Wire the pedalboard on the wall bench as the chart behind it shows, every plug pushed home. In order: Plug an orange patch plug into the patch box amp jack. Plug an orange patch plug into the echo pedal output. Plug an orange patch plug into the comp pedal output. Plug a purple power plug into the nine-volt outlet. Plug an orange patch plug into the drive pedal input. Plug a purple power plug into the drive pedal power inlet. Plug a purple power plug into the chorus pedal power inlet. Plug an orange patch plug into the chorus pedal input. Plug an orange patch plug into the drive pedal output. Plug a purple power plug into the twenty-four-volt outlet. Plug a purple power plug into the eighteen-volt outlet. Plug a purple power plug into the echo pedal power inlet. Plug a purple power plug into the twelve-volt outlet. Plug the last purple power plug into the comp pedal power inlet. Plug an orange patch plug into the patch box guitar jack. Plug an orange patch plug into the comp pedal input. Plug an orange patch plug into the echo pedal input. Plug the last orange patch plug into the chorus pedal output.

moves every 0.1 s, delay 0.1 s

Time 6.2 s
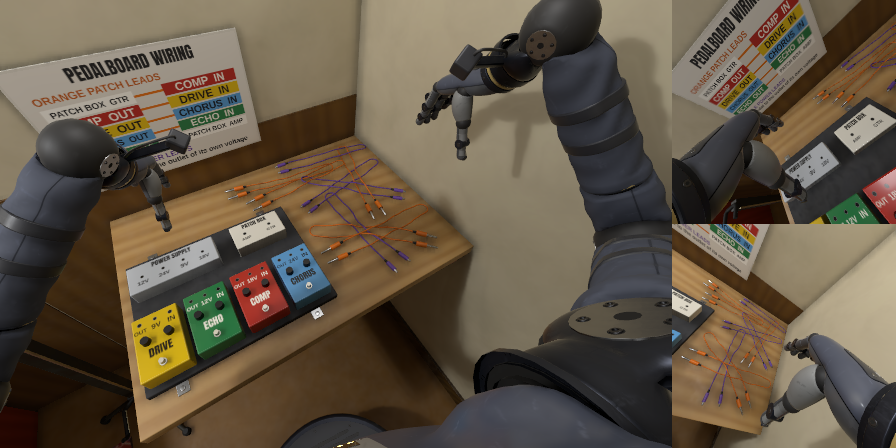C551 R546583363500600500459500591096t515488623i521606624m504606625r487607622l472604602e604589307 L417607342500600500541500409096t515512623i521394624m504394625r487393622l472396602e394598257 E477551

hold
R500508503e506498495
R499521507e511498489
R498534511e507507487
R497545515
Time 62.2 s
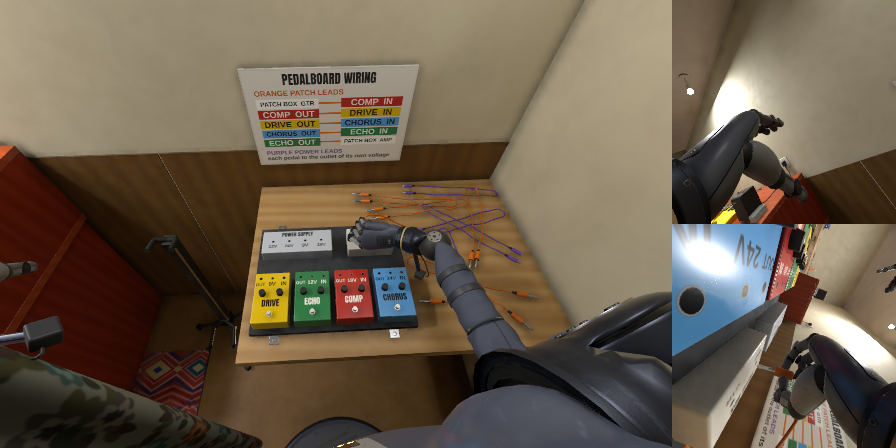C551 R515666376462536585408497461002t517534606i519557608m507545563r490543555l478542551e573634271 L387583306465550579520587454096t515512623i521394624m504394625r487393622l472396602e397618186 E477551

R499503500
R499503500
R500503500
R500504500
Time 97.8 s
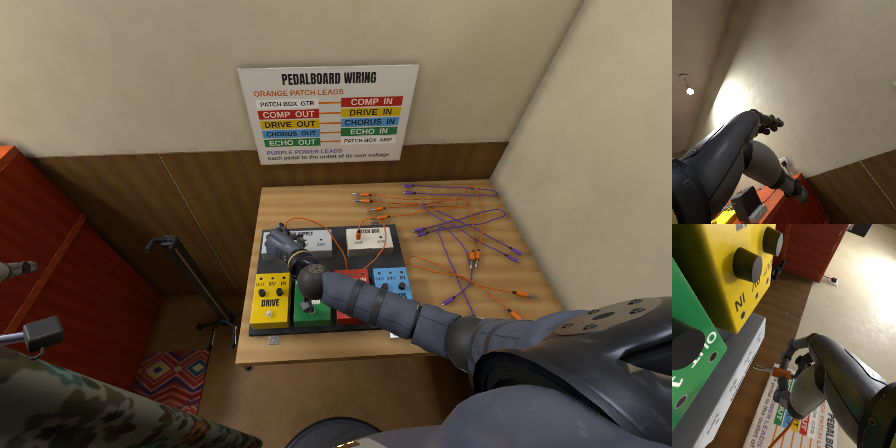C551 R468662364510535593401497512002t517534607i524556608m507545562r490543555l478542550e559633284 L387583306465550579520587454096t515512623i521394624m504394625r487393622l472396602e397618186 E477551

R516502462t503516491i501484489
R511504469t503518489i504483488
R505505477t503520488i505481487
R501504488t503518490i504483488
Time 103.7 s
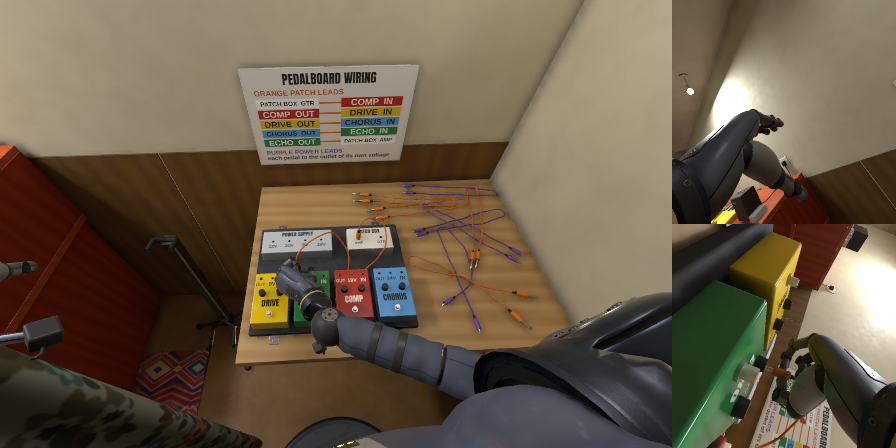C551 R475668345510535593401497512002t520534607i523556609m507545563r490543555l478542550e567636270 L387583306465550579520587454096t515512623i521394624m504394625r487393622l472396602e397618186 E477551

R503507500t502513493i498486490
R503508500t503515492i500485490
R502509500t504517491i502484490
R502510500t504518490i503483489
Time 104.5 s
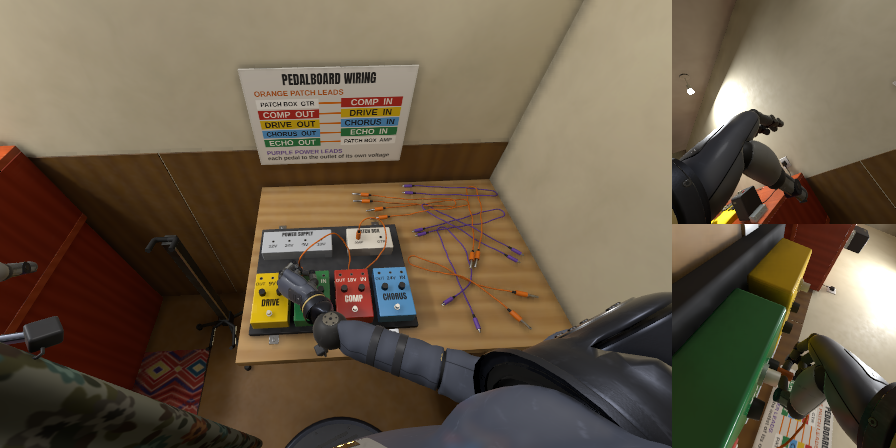C551 R476672346510535593401497512001t518534606i519556608m507545563r490543555l478542550e567636270 L387583306465550579520587455096t515512623i521394624m504394625r487393622l472396602e397618187 E477551

R502513502
R502514502
R502514502t502519489i504481487
R502512502
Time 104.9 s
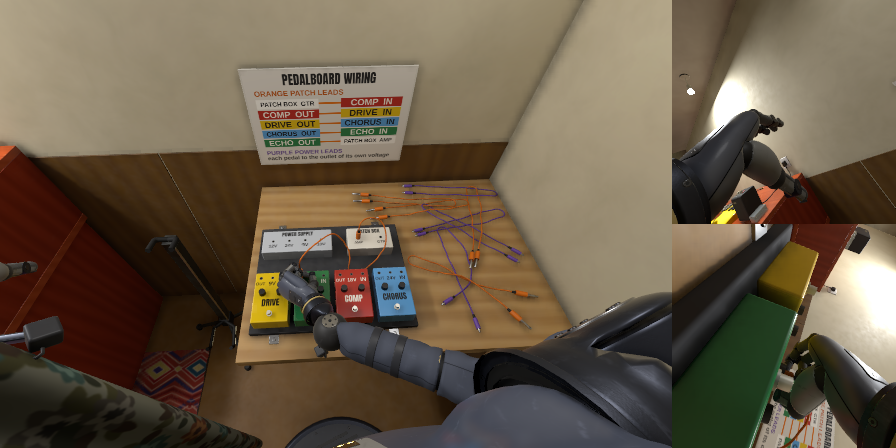C551 R476674346510535593401497512001t518535606i519556608m507545563r490543555l478542550e566636269 L387583306465550579520587455096t515512623i521394624m504394625r487393622l472396602e397618187 E477551

hold
hold
hold
R502501502t503515492i503485491
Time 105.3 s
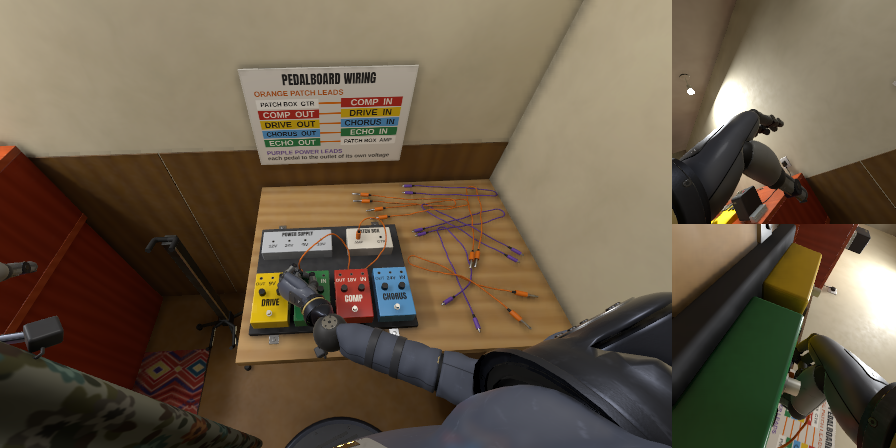C551 R476675346510535593401497512001t516535605i519557608m507545563r490543555l478542550e566636269 L387583306465550579520587455096t515512623i521394624m504394625r487393622l472396602e397618187 E477551

R502495502t501505498i501494498
R502495502t500499500i500501500
Rt499498500i500502500
Rt499496501i500503499
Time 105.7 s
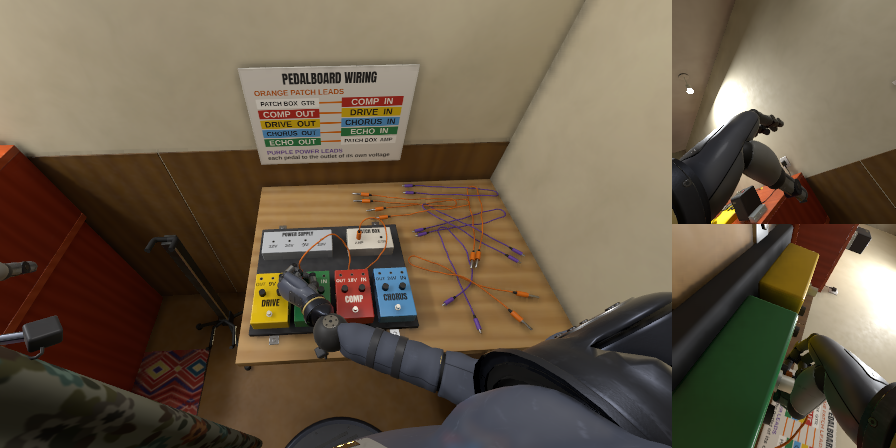C551 R476674345510536593401497512004t518533606i519559608m507545563r490543555l478542550e567636268 L387583306465550579520587454096t515512623i521394624m504394625r487393622l472396602e397618186 E477551

R501497501t499495501i500503499
R500497493t499488500i498513499m500499505r500498504l500498503
R499495485499500500500t498484503i496523500m500498507r500499503l501497504
R498488481496500500500t499488502i497518502m500498508r500498507l500498504
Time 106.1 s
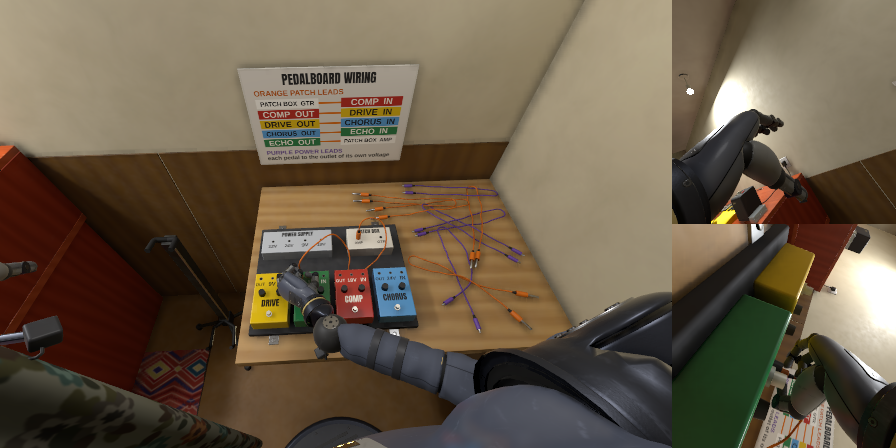C551 R476672343510535593401497512016t516525607i518567608m507544565r490542557l478541552e567636268 L387583306465550579520587454096t515512623i521394624m504394625r487393622l472396602e397618186 E477551

R497481482491500501500t499492502i498509502m500500506r500499503
R498476487487500502500i500501502m500501504r500497504l500499505
R499474493484500502500i500499501m500501503r500498503
R499476497483500502500r500499503
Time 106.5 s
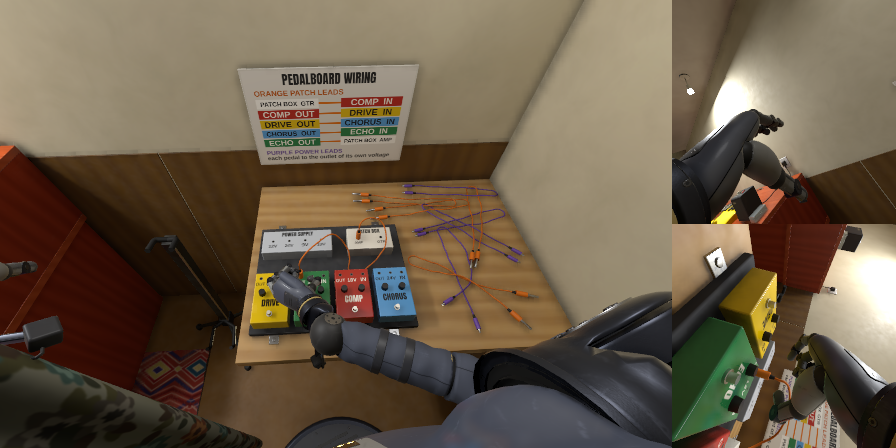C551 R475663336509552585401497513033t515514609i515581610m507543573r490539563l478539558e571635270 L387583306465550579520587455096t515512623i521394624m504394625r487393622l472396602e397618186 E477551

R499477498483500502500l501500502
R499478499483500502500r500501501
R499479499483500502500r500501501
R500479499483500502500r500501501
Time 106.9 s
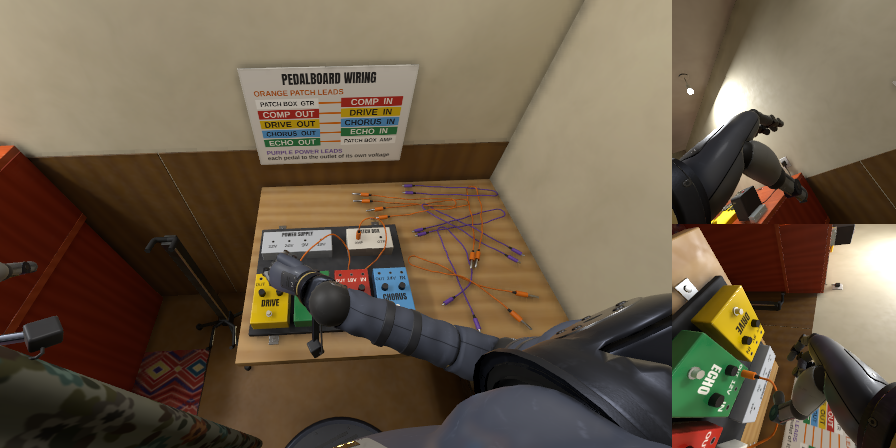C551 R475654335508572569401498513033t515514609i515580610m507543574r490540565l479539560e570632279 L387583306465550579520587454096t515512623i521394624m504394625r487393622l472396602e397618186 E477551

R500479499483500502500
R500480500483500502500
R500481500484500502500
R499484500486500501500
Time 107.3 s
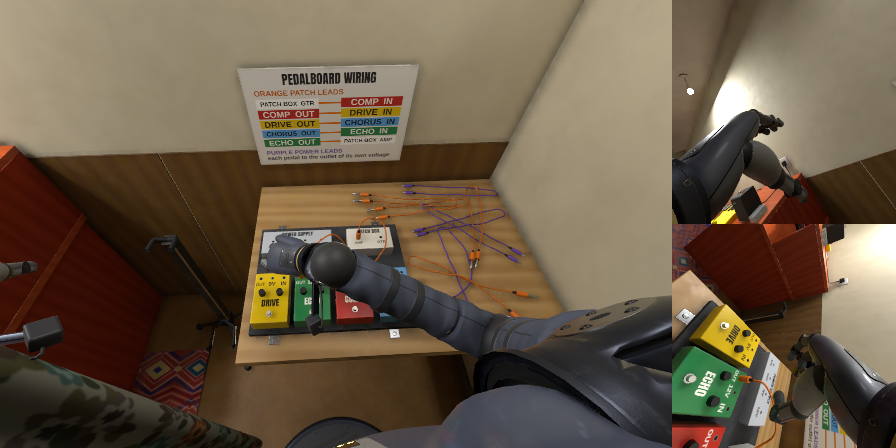C551 R475647334506585552401499513033t515514609i515580610m507543574r490540566l479539560e568630286 L387583306465550579520587454096t515512623i521394624m504394625r487393622l472396602e397618186 E477551

R499488499490500501500
R500494500
R500498500498501500500
hold
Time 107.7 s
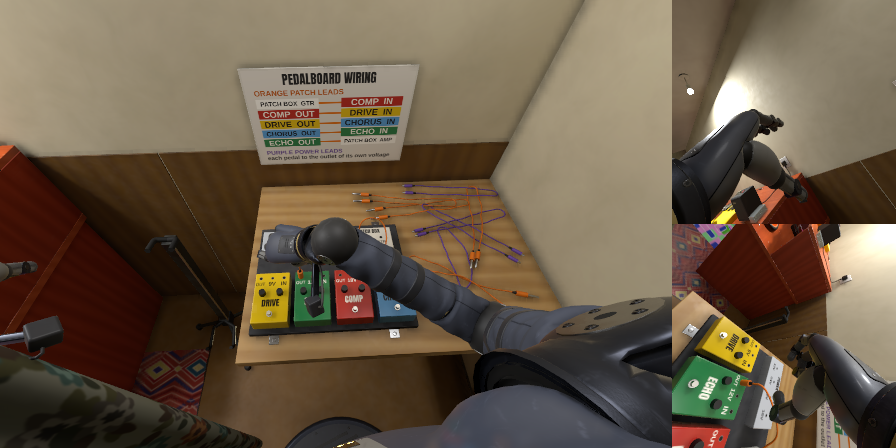C551 R475643333505591541401499513033t515514609i515580610m507543574r490540566l479539560e566629291 L387583306465550579520587454096t515512623i521394624m504394625r487393622l472396602e397618186 E477551

R500500500500500500500
R503500500t501504497i501496497
R515501500498498500500t502512497i502488497
R529501500495495500500
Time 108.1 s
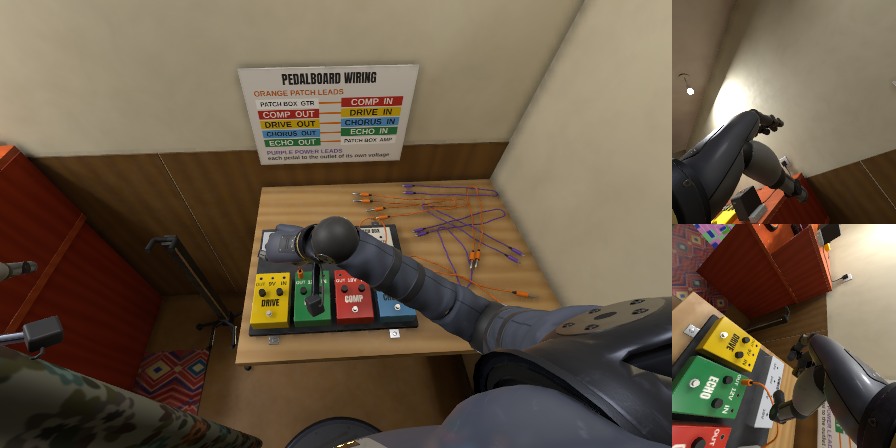C551 R476643333505591541401499513030t516516608i516578609m507543574r490540566l479539560e566629291 L387583306465550579520587454096t515512623i521394624m504394625r487393622l472396602e397618186 E477551

R543502499492493500500t501505499i500498499
R552503499490492501500t500504499i500498499m500500499r500500499l500501499
R555503499490491501500t499497500i500497500m499500500r500500501l500501500
R555502499490491500500t500499500r500500501
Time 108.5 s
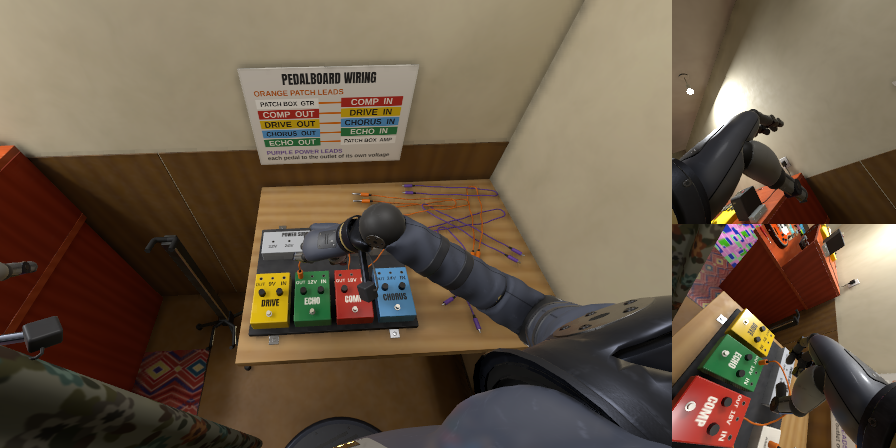C551 R495644333501596530400500503017t517525606i517571607m507544574r490540565l479539559e584622291 L387583306465550579520587454096t515512623i521394624m504394625r487393622l472396602e397618186 E477551

R555502499489491499500t500502501m500500501
R555502499489491499500t501507498i501494498m500500499r500500499l500500499
R554502499489491499500t501502500i500499500m500500501r499500500l500499500
R554503499489491499500t501503499i501496499m500500499r500500499l500499499e530466491
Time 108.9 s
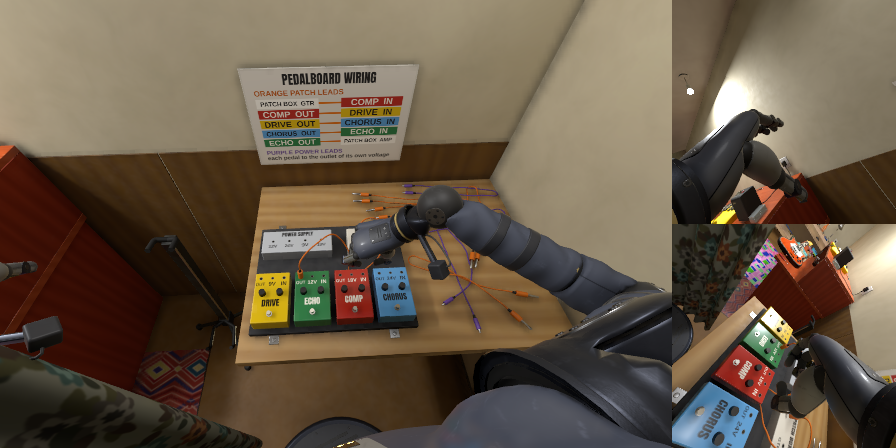C551 R519645332499599515401500489011t517528606i518565606m506543574r490540566l479540559e607606288 L387583306465550579520587454096t515512623i521394624m504394625r487393622l472396602e397618186 E477551

R555503499490491498500t500499501i499503501m500500501r500500501l500499500e524470490
R554503499490491497500
R554503499489491497500
R554503499489491497500t500499500
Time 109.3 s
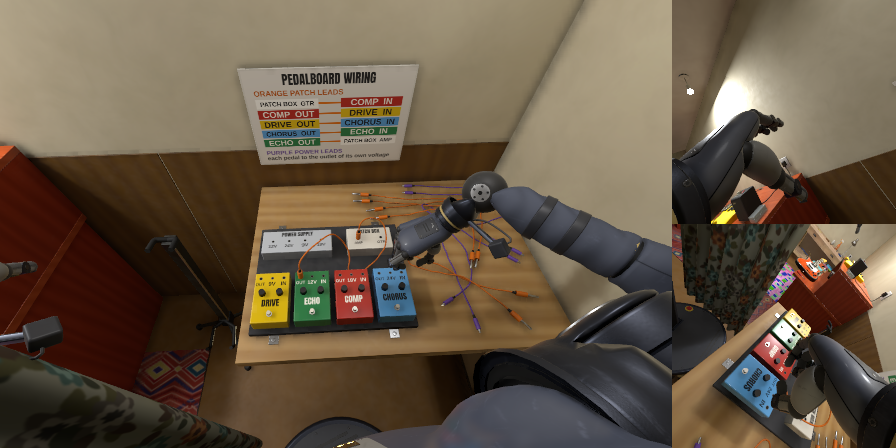C551 R542646331500600500403500475013t517528606i517567607m506543574r490540566l478539559e618591285 L387583306465550579520587454096t515512623i521394624m504394625r487393622l472396602e397618186 E477551

R555503499490491497500
R555503498490491496500
R555504498490491495500
R554504498490491495500
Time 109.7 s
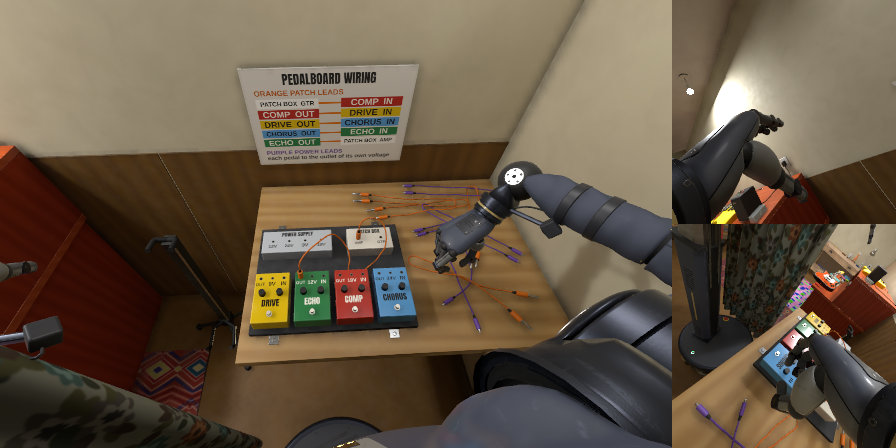C551 R569647331507599484408500461013t517527606i517567607m506543574r490540567l478539559e622582284 L387583306465550579520587454096t515512623i521394624m504394625r487393622l472396602e397618186 E477551

R554504497490491495500
R554504498491491494500
R554507497491491494500
R552511497490491494500
